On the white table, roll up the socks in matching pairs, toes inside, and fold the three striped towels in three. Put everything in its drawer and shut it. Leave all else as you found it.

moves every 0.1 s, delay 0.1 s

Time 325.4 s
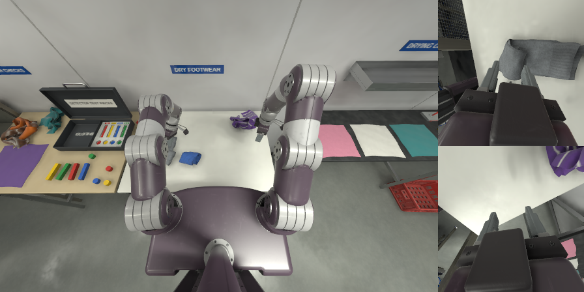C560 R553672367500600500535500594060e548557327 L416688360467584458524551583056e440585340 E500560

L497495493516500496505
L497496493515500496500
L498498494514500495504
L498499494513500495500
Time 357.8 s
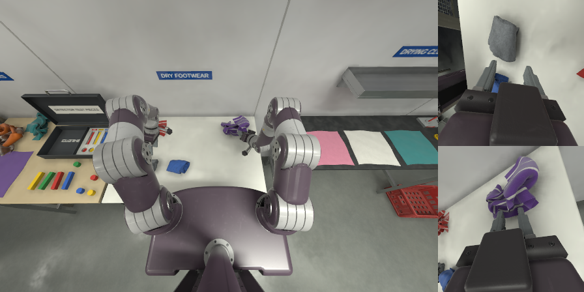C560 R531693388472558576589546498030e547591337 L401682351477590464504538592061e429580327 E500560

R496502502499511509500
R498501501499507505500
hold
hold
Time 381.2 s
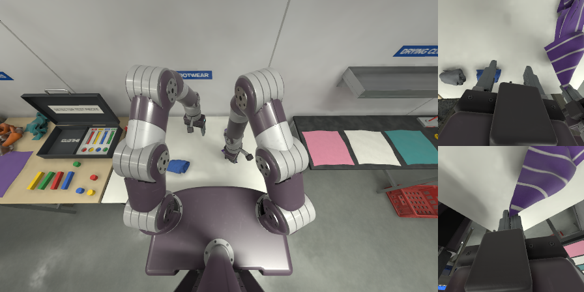C560 R516681334509599495551500586006e518556321 L466664369500600500595500469058e458555323 E500560

R505500498501498501500 L506503499500518500500
R505500499 L507503499500519500500
R505499499500498500500 L507503498500519500500
R505499498500498501500 L506503498500518500497
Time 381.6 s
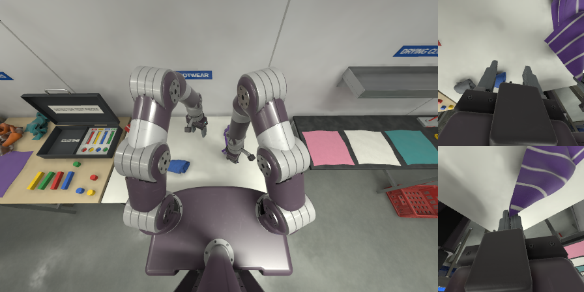C560 R518681333508600495549500587006e519556321 L469665369500600500583500445057e460557324 E500560

R505499498 L506504498500518500500
R505499498501499500500 L507505498500518500500
R505499499501498500500 L508505498500518500500
R504500498 L508505498500518499497
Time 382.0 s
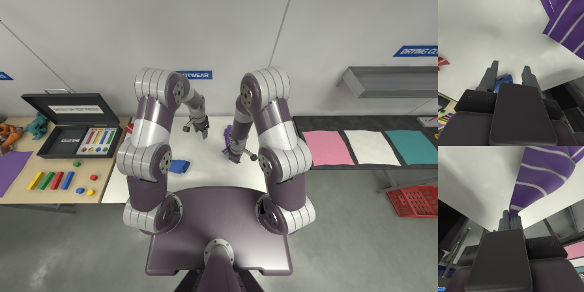C560 R520681333507600496547500588006e521556321 L472668369500600500566500424054e462558325 E500560

R504500498500498501500 L509506498500518499500
R504499498 L509506498500518500500
R505499499501498501500 L509506498500518500500
R505499498 L509506498501518500496
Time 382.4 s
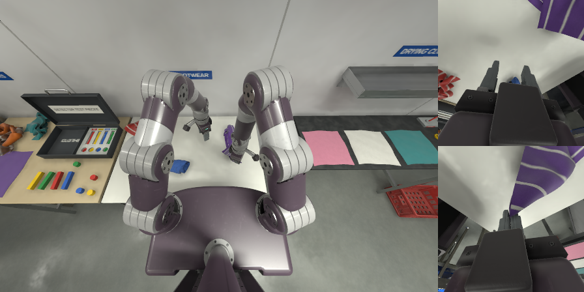C560 R522681333506600497544500590006e523555321 L475671368500600499543500410051e464560326 E500560

R505499498 L510507498501518500500
R505499498500499500500 L510507498500519500500
R505500498500498501500 L510507498500519500500
R504500499501498501500 L510507498500518499497
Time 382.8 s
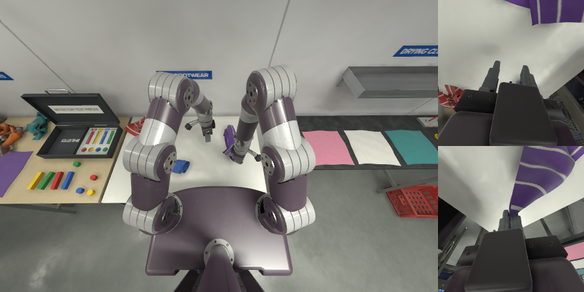C560 R524681332505600497543500590006e524555322 L479674368500600500517500401047e467563326 E500560

R504499499501498501500 L510507498500518499500
R504499498 L511508497501518499500
R504500498500499501500 L512509497501518499500
R504500498500499501500 L512509496501518500500
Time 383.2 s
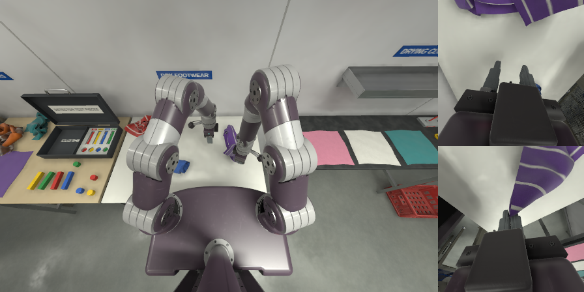C560 R525681332504600498541500591006e526555322 L484678367501600501490501401044e470565327 E500560

R505500498501498501500 L512510496501518500500
R505500498 L513511496502519499496
R504500498 L514511496502519499500
R503500498500499501500 L514512495501518499500
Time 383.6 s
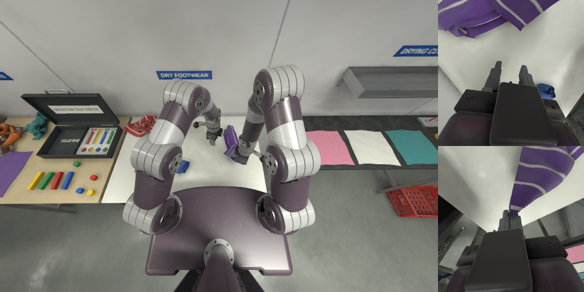C560 R527682332503600499539500592006e528555322 L490683366501600502463502407040e474569328 E500560

R504500498500498501500 L515513495501518499500
R504501498 L516513495501518499500
R504501498501499501500 L516513495501518499500
R504501497501499501500 L516514494501519499497
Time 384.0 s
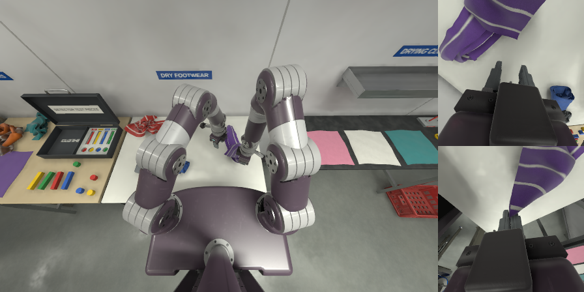C560 R529682331501600499537500593007e530555322 L496688364503600503440504420040e478573328 E500560

R504500498501498501500 L516514494501519499500
R504500498 L515513495501517499500
L509508496501510499500
hold
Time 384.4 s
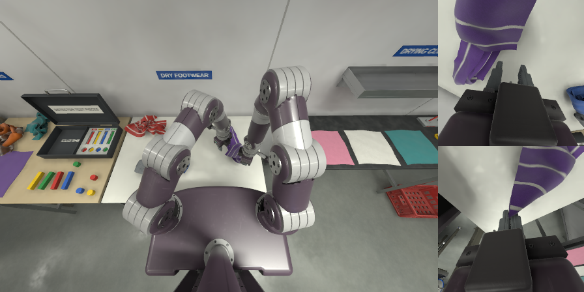C560 R530682331500600500536500593006e532556322 L502694363504600503423505436037e482578328 E500560

L500499499
L499499499500500500500
hold
hold
hold
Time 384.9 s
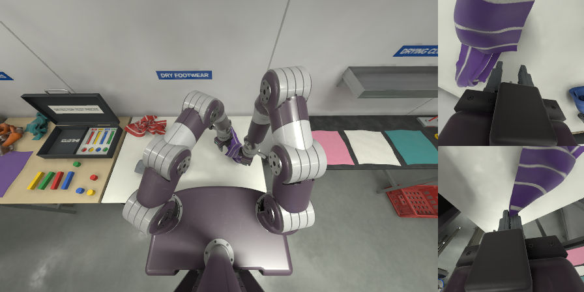C560 R530682331500600500536500593006e532556322 L502694362504600503423505437037e482578328 E500560

hold
R499500498 L499499500
hold
R499500499
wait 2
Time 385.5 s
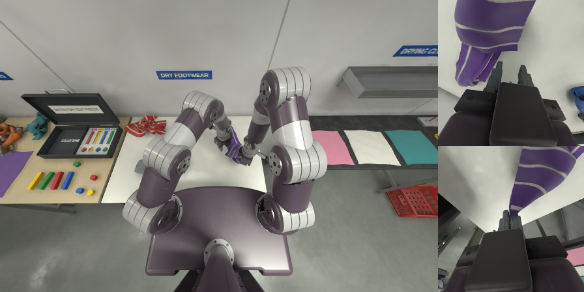C560 R530683331500600500536500593006e532556322 L502694363504600503423505437037e482578328 E500560

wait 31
L507507489501499500500
L514514480501497499500
L514516480501496499500
L510514486501497499500
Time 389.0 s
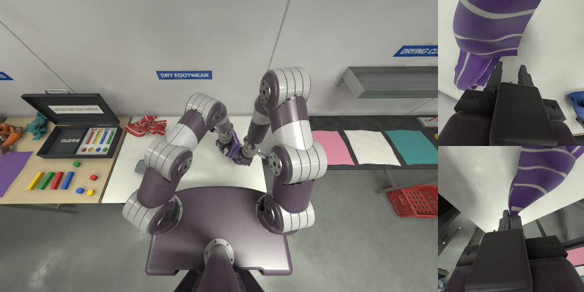C560 R530683331500600500536500593006e532556322 L506698358504600504425506435037e487580327 E500560

L505513492500498499500
L501513497
L499512499
L499510499
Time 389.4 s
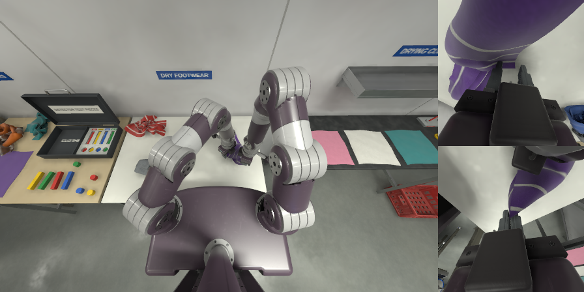C560 R530683331500600500536500593006e531556322 L508704356505600504426507433037e488585327 E500560

hold
L500502499
L500502499
hold
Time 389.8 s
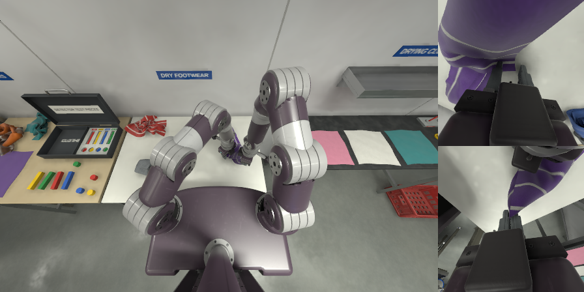C560 R530683331500600500536500593006e532556322 L508706356505600504426506433037e489586328 E500560

hold
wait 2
L501502500501500499491
L502502501501500499483
L505501504502500498500
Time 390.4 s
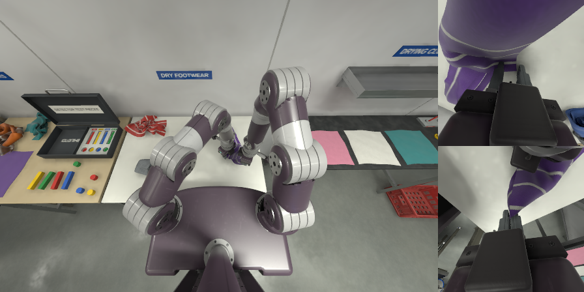C560 R530683331500600500536500593006e532556322 L508706356505600505426507433020e489586328 E500560

L504501503501500499493
L503501502501500499500
L502501501501500499496
L501501500
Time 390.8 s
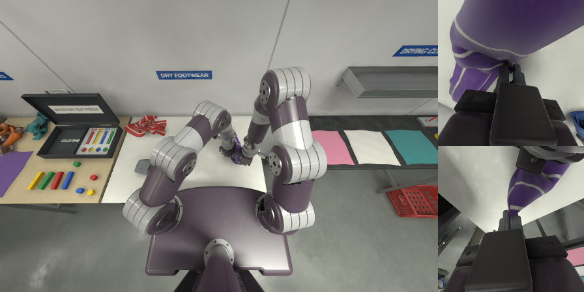C560 R530683331500600500536500593007e531556322 L510706357507600506427509433008e489586328 E500560

L501501500
L501501501501500500495
L501501501
hold
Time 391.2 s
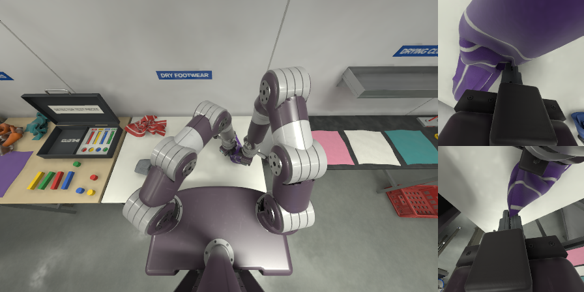C560 R530683331500600500536500593007e532556322 L510705358507599507427510433002e489587328 E500560

L500501499
hold
hold
hold
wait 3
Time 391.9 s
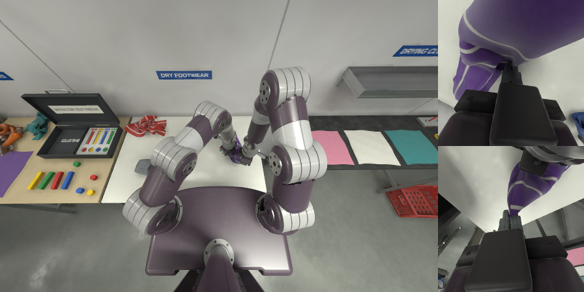C560 R530683331500600500536500593006e532556322 L510705358507599507427510433002e489587327 E500560

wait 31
R500499499
R502498503500498500500 L498496499499499500500
R504495509500496500500 L496487499498496502500
R505493513500494500500 L495479500497494503500
R505492515500494500500e507495501 L495475500496493503500
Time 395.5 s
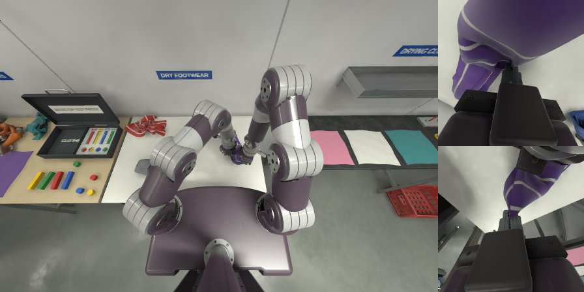C560 R531682333500600500532500595006e533555325 L509702358506600506429508430002e488583327 E500560

R505490516500494500500e508496493 L494475500496493503500
R504488515500493501500 L492477499496493504500
R504486516501493501500 L492475500497491503500
R505491515501494500500 L492477501499488502500
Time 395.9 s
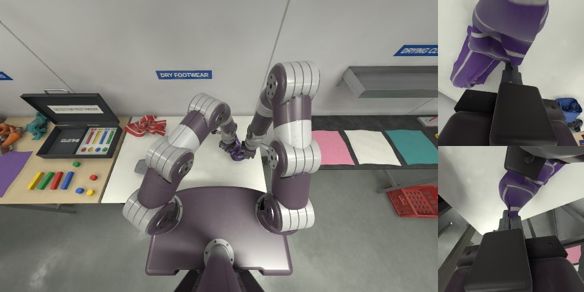C560 R534678340499600500523500597006e536552322 L507692358501600501436501423002e486576325 E500560

R505491516500495499500 L491477502500485501500
R505490515500496499500 L490477501500485500500
R505489514500495500500 L490478501499485500500
R506488514500495500500 L489478500499485500500
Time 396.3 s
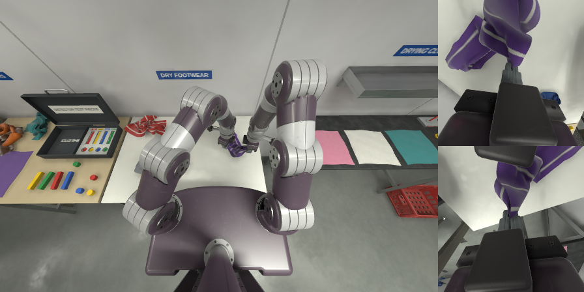C560 R536674347500600500516500599006e538551321 L503683359500600500454501411002e482568323 E500560

R506489514500495500500 L488477501500485501500
R505489515501496500500 L487477502500485501500
R505488515501496500500 L487478503500485500500
R505487515500495499500 L486478503500485500500
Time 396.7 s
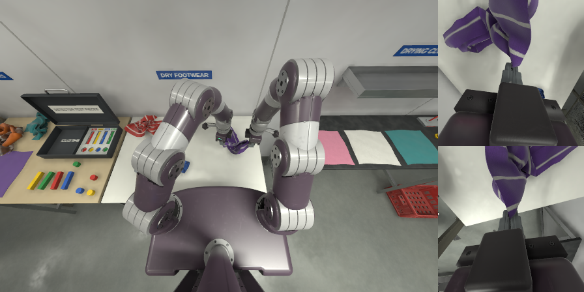C560 R539669353499600500509500600006e540550320 L498673360500600500475500403002e477561321 E500560

R505488514500495499500 L485478502500485500500
R505488515500495500500 L484479503500485500500
R504490511 L488484502500489501500
R502494505 L494491500500495501500
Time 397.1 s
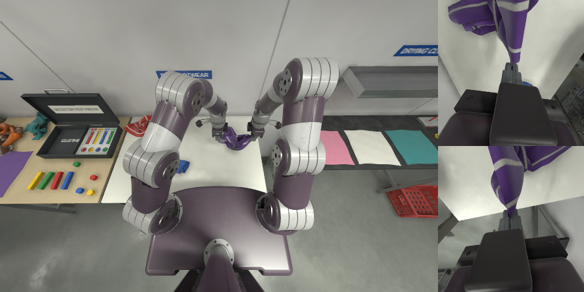C560 R541664360500600500502500600007e542550320 L493665361501600500496500400002e472556318 E500560

L498497499
hold
hold
hold
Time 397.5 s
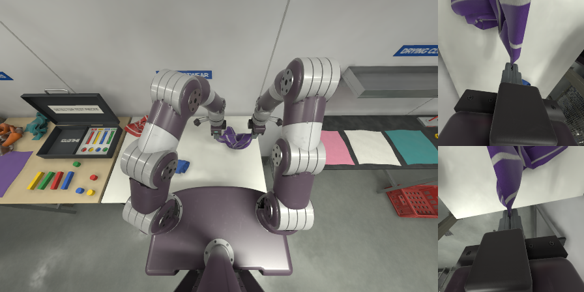C560 R542664361500600500502500600007e542550320 L492663361500600500498500400002e472556318 E500560

hold
hold
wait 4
R500496499e500497501 L499496499e501496503
R500490499e500491501 L499490499e501490503
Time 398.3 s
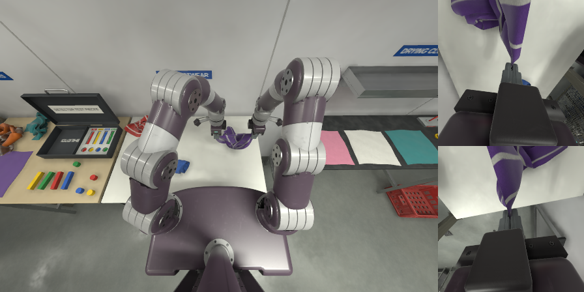C560 R542664361500600500502500600007e542550320 L492663362500600500498500400002e472555318 E500560

R500483499e500484501 L499483499e500484502
R500477498e500479500 L499478498e499480500
R500472498e500476498 L499473498500499500500e499477499
R500473499e500477498 L499473498e499477499
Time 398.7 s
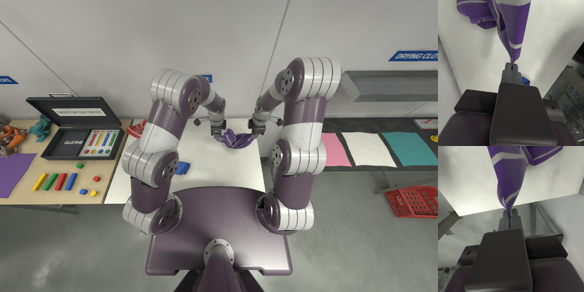C560 R542663361500600500502500600007e542549319 L492663361500600500499500400002e472555318 E500560

R500476499e500479500 L499476499e499479500
R500478499e500479501 L499479499e500480502
R499479499500499500500e500479501 L499479500e500480502
R499478499e500480501 L499478499e500480501
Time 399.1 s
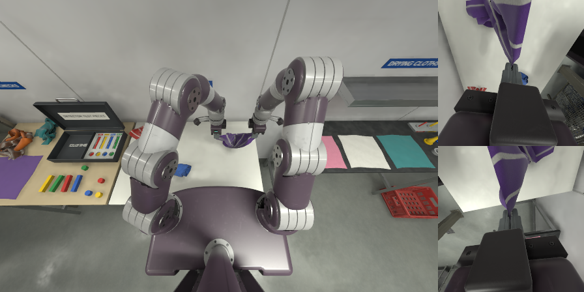C560 R542662361500600500501500600007e542549319 L492662361500600500499500400002e472555318 E500560

R500478499e500480500 L499478499e500480501
R500478499e500480500 L499478499e500480501
R500480499e500481501 L499480498e500482501
R500479499e500480501 L499480499e500481501
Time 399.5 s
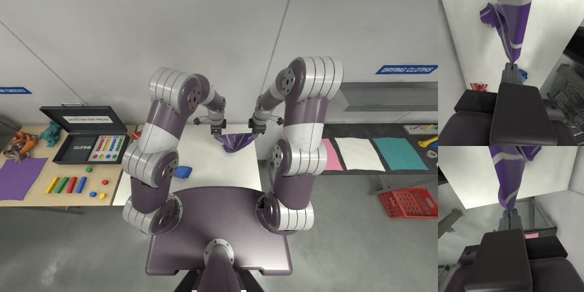C560 R542662361500600500501500600007e542549319 L492662361500600500499500400002e472554318 E500560

R500479499e500480501 L499479499e500481502
R499478499e500480501 L499479499e500480501
R499481499e500481502 L499481498e501482502
R500486498e500485505 L499486499e501485504
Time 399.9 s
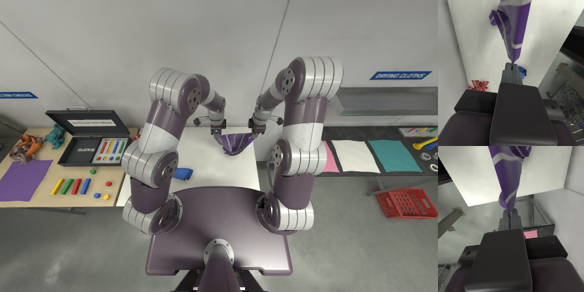C560 R542662361500600500501500600007e542549319 L492662361500600500499500400002e472555318 E500560

hold
R500498499
hold
hold
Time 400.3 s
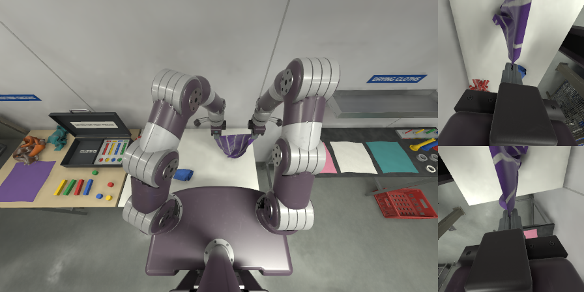C560 R542664361500600500501500600007e542550320 L492664362500600500499500400002e472556318 E500560

hold
hold
hold
hold
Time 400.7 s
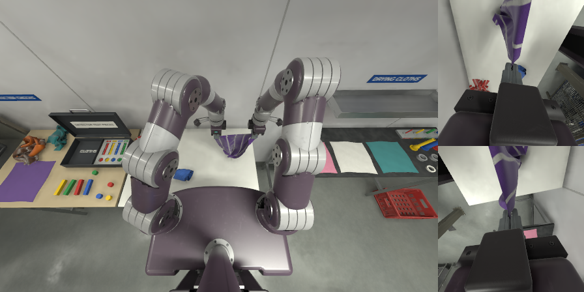C560 R542664361500600500501500600007e542550320 L492664362500600500499500400002e472556319 E500560

hold
hold
hold
L499499498
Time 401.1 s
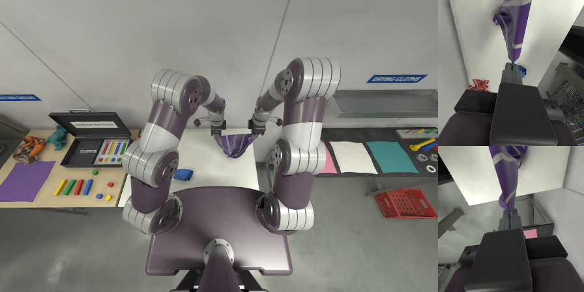C560 R542664361500600500501500600007e542550320 L492664362500600500499500400002e472556318 E500560

hold
hold
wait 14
R500485503505500500500 L499485503504500500500
R500472507509500500500 L499472508508500500500
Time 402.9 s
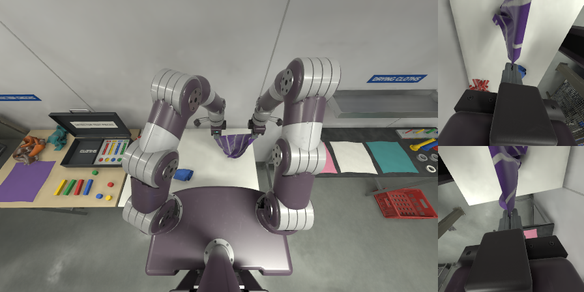C560 R542663361500600500501500600007e542548318 L492663361500600500499500400002e472554317 E500560

R499465508511500500500 L499465508510500500500
R499464508511501500500 L498466508511500500500
R500465509510501499500 L498466509511500500500
R500466510510500499500 L498466510510500500500
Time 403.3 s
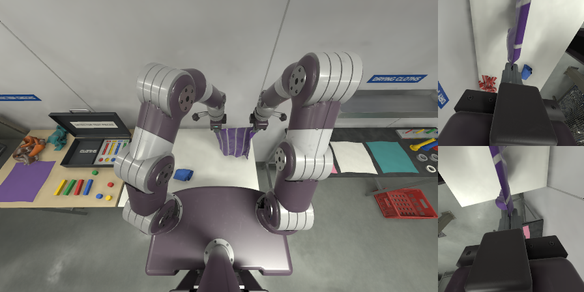C560 R542649365500599516502484599007e542540308 L492649366501599516499516401002e468546309 E500560

R500466511510500500500 L499466511510500501500
R500466510511500500500 L499467510510500501500
R500465509511500500500 L499467509511500500500
R500467508510500500500 L499468508510500500500
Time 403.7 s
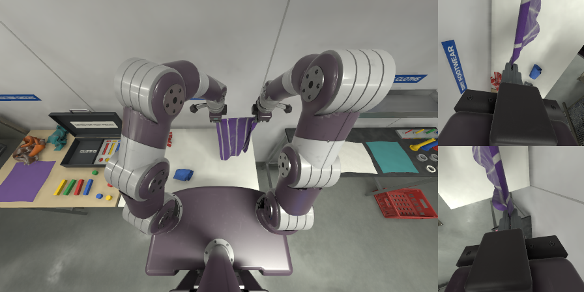C560 R542635370501595531502469595007e542535297 L492635370500595530499530405002e465540301 E500560

R500479505506500500500 L499479504506500500500
hold
L499499501
R500500500 L499500501
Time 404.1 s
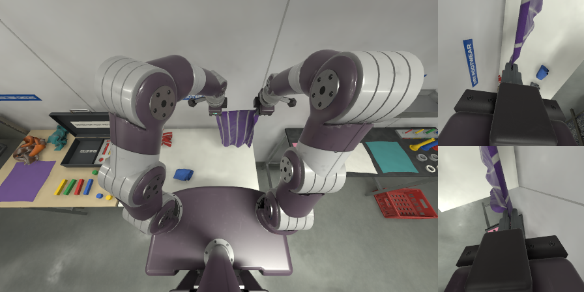C560 R542628372501593538502462593007e542534295 L492628373501593537499537407002e465539300 E500560

hold
hold
hold
hold
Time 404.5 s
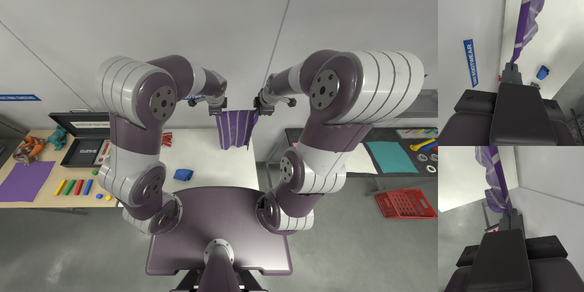C560 R542628372501593538502462593007e542533294 L492628373501593537499537407002e464539299 E500560

hold
hold
hold
hold
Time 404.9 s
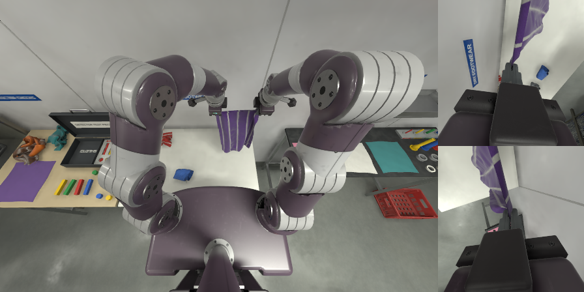C560 R542628372501593538502462593007e542534294 L492628373501593537499537407002e464539299 E500560

hold
hold
hold
hold
